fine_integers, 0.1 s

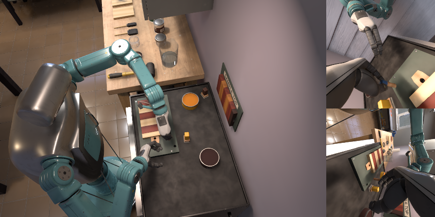R 439 -179 1096, 64 1 -77, 0 100 1, 52, tips 15 13 124, 21 80 125, 4 81 125. L 497 -71 1070, 25 0 -97, -1 100 0, 0, tips 15 -37 124, 16 -59 125, 6 -45 64. Base. Camera 465 -576 2126, 2 52 -85, 98 -16 -7
43859,-17917,109628,-21,24519,80,5228,1508,1297,12406,2070,7976,12471,370,8074,12506,49711,-7117,106964,-91,28926,16,39,1480,-3662,12395,1567,-5931,12512,643,-4469,6380,0,0,0

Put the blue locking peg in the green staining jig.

43863,-17924,109662,-18,24515,73,5241,1515,1244,12407,2067,7997,12472,373,8081,12502,47019,-6584,106239,-97,28982,-76,0,1892,-6746,10826,2212,-2841,10919,640,-4505,6336,0,5,1
